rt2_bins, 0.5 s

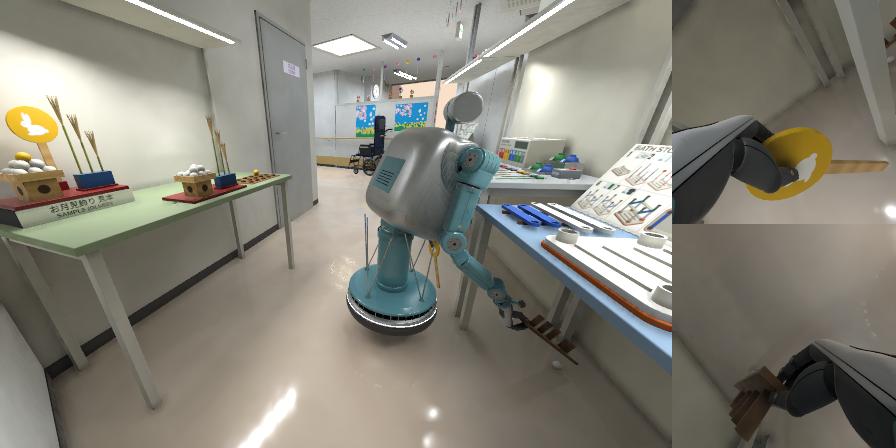R 423 -397 257, 91 -23 -33, -34 2 -94, 7, tips 16 37 124, 21 60 125, 4 60 125. L 383 191 346, 4 -4 -100, -98 18 -5, 3, tips 15 -37 124, 21 -55 125, 4 -55 125. Base. Camera -550 -974 1036, 23 90 -37, 97 -26 -1

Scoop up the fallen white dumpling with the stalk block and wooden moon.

0 128 128 128 128 128 128 255 128 128 128 128 128 128 128 128 128 128 128 128 128 128 128 255 128 128 128 128 128 128 128 128 128 128 128 128
